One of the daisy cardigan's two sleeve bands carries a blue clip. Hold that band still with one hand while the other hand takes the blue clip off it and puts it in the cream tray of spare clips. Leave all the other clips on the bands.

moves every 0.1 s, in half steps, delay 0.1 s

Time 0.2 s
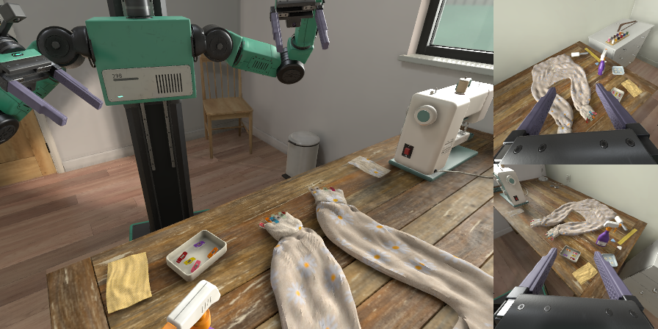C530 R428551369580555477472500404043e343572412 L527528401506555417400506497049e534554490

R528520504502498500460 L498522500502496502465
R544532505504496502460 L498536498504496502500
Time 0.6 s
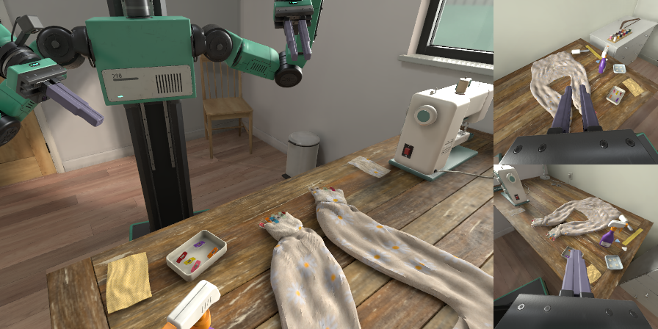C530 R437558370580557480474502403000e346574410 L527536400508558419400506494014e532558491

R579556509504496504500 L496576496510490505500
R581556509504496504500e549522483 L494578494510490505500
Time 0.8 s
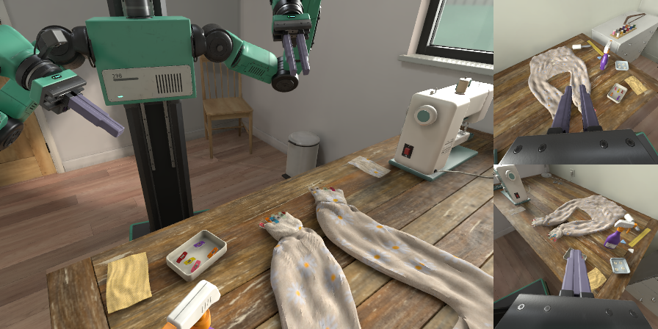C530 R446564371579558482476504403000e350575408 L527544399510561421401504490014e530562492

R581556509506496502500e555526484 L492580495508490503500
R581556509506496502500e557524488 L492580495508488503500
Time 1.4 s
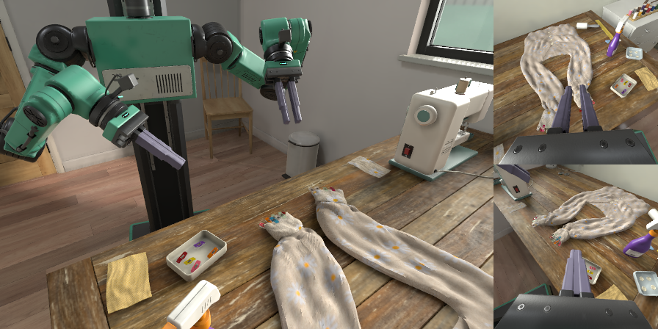C530 R472583373578562490480509402000e368582404 L525570397516569429402501478014e523570497

R581556509504496502500 L488580493514484507500
R581556509504496502500 L486580495514482507500
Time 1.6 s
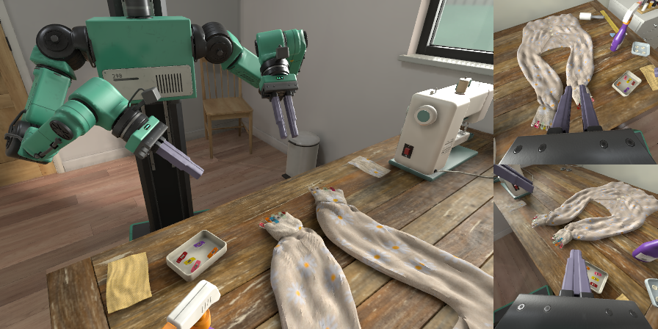C530 R481589374577563493482511402000e374583404 L523579396519573434404500473014e523570497

R581558509506496502500 L486580495516482507500
R581556509506496502500 L484578495517482509500
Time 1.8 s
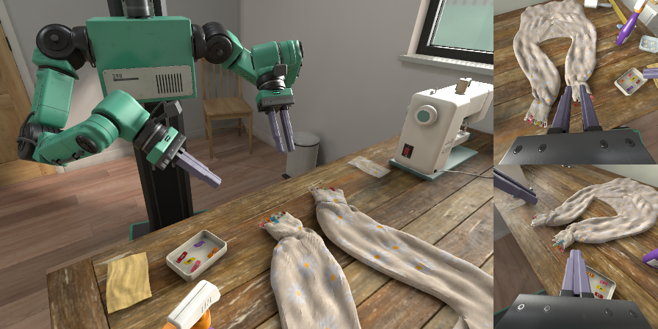C530 R489595375577564495483513402000e381583404 L522588395521577440406499466014e524569496

R581556507504496504500e573500507 L484578493517480509500
R581556507504496504500 L482578493516480507500
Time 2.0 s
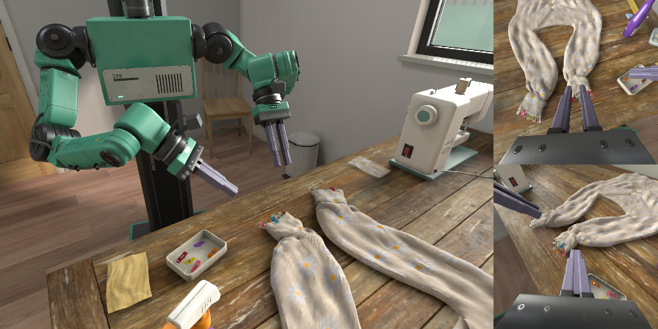C530 R496600375576565497485514402000e385583404 L521594394522580445408498461014e525569494

R579558509506496502500 L480576493516482507500
R577560509506496502500 L478574493517484509500
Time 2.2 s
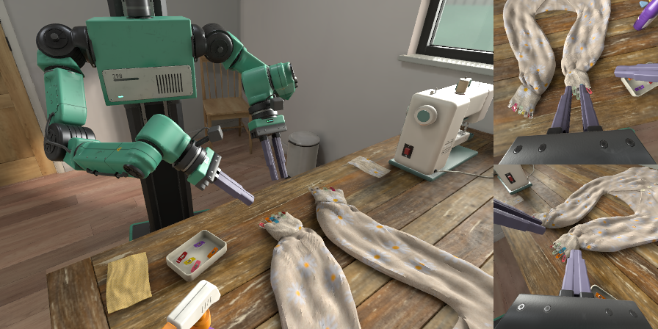C530 R507607376575566501487517402000e397582405 L519605393524585453412499453014e525571488

R569558508504498502500 L478566493514484507500
R557554506502498502500 L482554495512486505500
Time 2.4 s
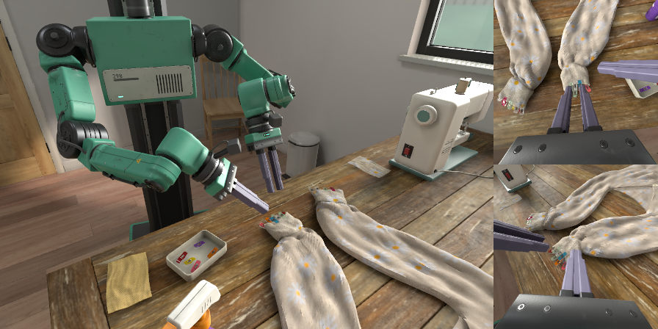C530 R515614377574567503488518402000e405579406 L517613392524588460415499447014e524575484

R540542503 L486538499508492503500
R524530502 L490522501504496504500
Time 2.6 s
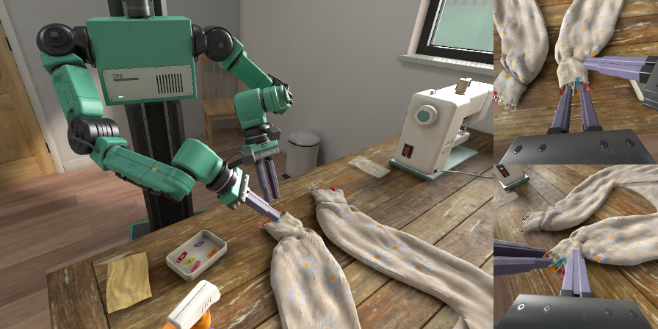C530 R519618377574567504489519402000e408578406 L516617392524590463417500445014e523576482

R510516501 L494510500502496502500
hold
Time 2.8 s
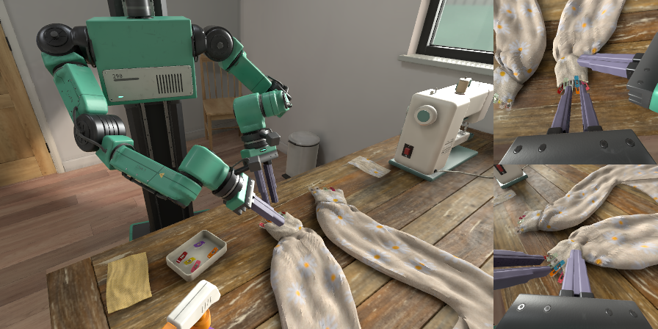C530 R521621377574567504488519402000e412576407 L515619392524591465418500443014e522578481

hold
hold
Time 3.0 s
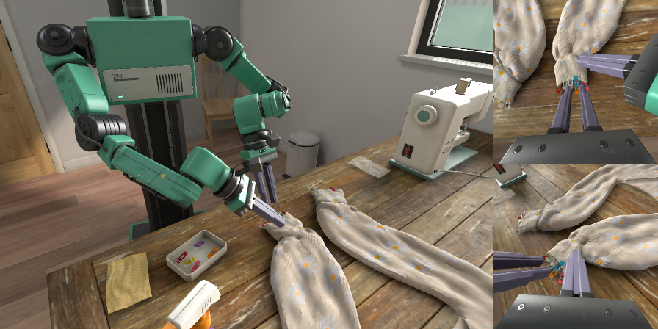C530 R521621377574567504488519402000e412576407 L515619392524591465418500443014e521578481

R498498502
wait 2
R496496502502500500500 L498496502
hold
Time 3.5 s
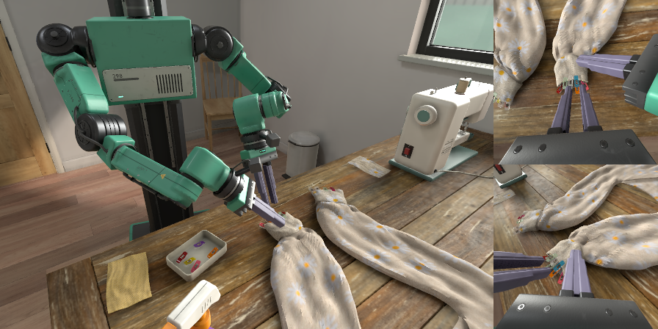C530 R521621377574567504488519403000e412576407 L515619392524591465418500443014e521578481

R496496502500500500500
hold
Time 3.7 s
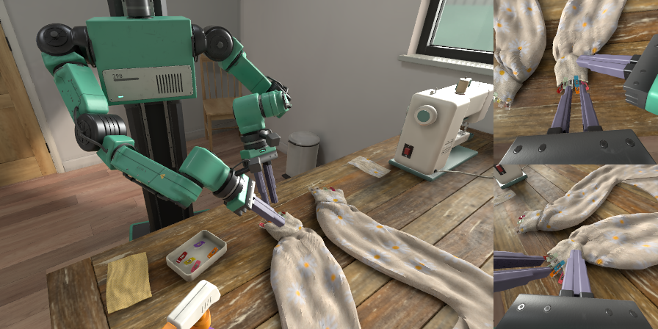C530 R521621377574567504488520403000e412577407 L515619392524591465418500443014e522578481

hold
R498508502 L498500500
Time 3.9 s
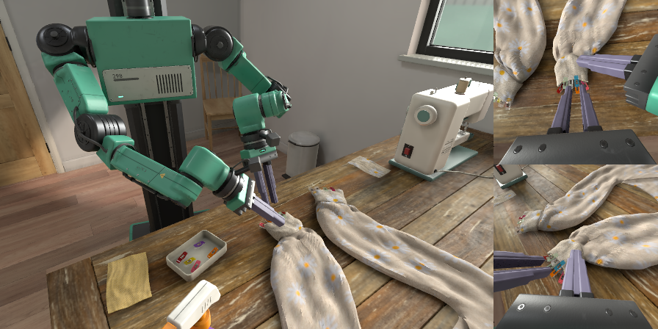C530 R521621377574567504488519403000e412577407 L515619392524591465418500443014e522578481

R498518502 L498504500
R500526502 L498508496
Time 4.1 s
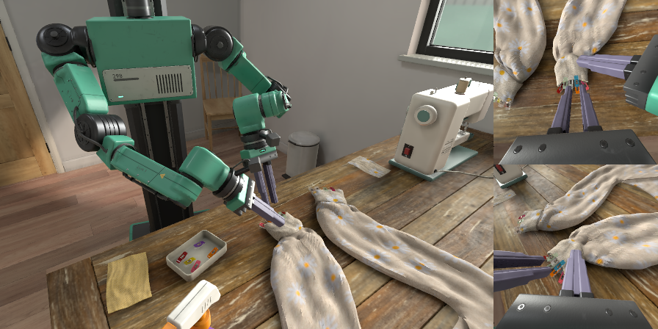C530 R521622377574567504488519403000e412577408 L515619392524591465418500443014e521578481

R500526502 L500512496500498500500
R500522502 L502514494
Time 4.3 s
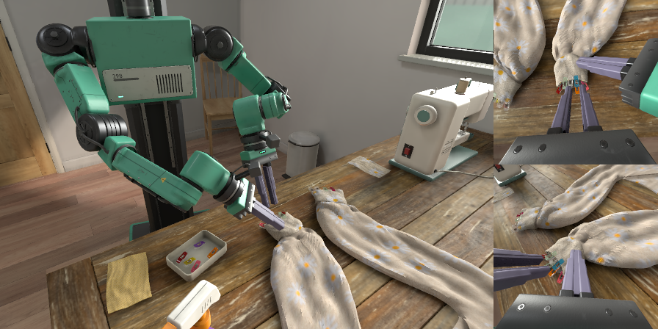C530 R521625378574567504488519403000e413577408 L515620391524591465418500443014e521578481

R498518502 L502514494
R498514500 L500510496
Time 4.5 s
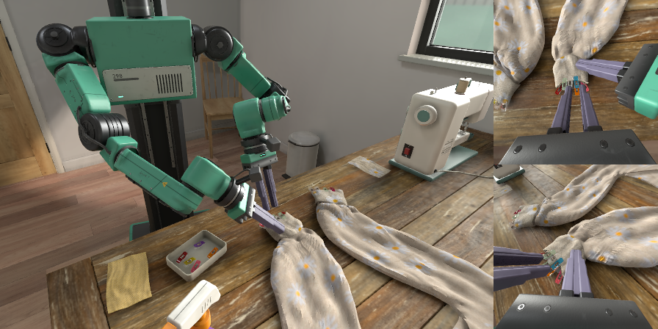C530 R521628378574567504488519403000e414576409 L516622391524591466418500442014e521579480

R498512500 L498506498
hold
